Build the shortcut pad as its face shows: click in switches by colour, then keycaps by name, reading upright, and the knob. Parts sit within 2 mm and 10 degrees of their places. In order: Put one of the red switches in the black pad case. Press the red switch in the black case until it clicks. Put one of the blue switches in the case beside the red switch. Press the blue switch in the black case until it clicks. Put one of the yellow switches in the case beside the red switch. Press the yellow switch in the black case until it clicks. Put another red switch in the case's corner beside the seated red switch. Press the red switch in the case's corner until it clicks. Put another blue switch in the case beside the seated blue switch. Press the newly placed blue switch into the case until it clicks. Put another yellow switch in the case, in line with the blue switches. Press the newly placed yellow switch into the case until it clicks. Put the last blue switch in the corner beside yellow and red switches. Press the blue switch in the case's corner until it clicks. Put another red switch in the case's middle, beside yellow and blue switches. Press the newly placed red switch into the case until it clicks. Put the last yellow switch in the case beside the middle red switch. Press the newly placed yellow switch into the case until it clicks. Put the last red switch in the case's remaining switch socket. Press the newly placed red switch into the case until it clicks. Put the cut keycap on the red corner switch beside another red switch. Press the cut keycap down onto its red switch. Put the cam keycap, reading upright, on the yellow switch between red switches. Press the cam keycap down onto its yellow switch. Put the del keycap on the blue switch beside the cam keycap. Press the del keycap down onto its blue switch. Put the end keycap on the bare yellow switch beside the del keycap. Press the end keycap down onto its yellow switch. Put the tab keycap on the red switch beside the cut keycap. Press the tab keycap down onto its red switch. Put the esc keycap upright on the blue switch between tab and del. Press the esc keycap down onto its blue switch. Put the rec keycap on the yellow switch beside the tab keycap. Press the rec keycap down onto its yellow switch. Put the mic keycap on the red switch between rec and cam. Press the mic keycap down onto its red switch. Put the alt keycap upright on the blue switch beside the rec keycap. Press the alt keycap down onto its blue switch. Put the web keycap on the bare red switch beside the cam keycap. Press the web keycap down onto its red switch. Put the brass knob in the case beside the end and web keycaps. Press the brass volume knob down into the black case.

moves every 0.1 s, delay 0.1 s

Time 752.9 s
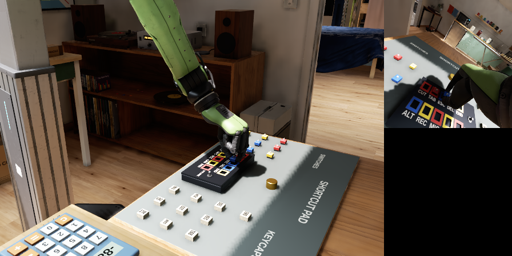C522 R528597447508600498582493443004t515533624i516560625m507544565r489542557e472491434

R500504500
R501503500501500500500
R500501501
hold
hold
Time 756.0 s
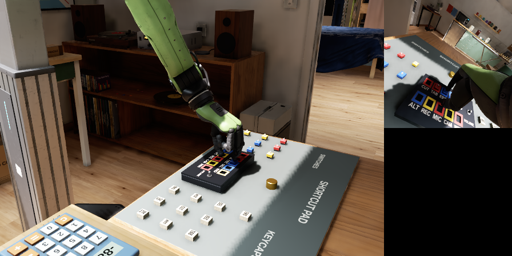C522 R524597449507600497581492442012t515528624i515565624m506544574r490540566e471491434

R497496500501500501500
R500488505498500499500
R502482514496500497500
R507485527498499496500
R514493539502499496500
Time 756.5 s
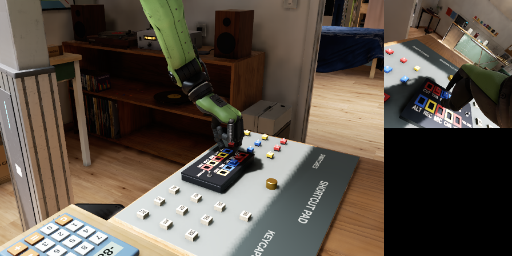C522 R525591454510599495581489443013t515528624i515567626m506544574r490540566e477486435

R517499544504499497500
R518501544504499498500
R519500544504499498500
R519500545504499499500
R519500545504499500500
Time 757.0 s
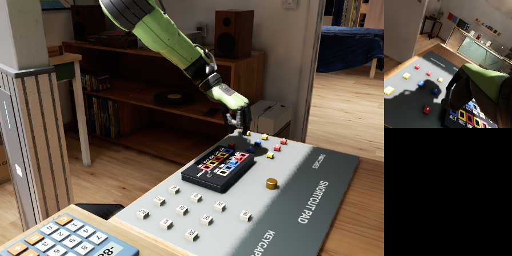C522 R535591478514599501582489443012t515528624i515567626m506544574r490540566e468506439

R518500544504499501500
R518501543504500501500
R518502541504500502500
R515508535504500503500
R511515525504500503500
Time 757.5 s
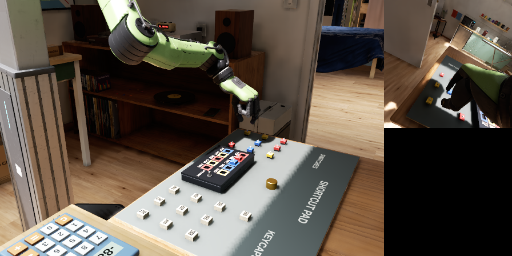C522 R544592501511599509582496443012t515528624i515567626m506544574r490540566e467527457

R506518514503500503500
R502517505501500503500
R500510500
hold
R500500499
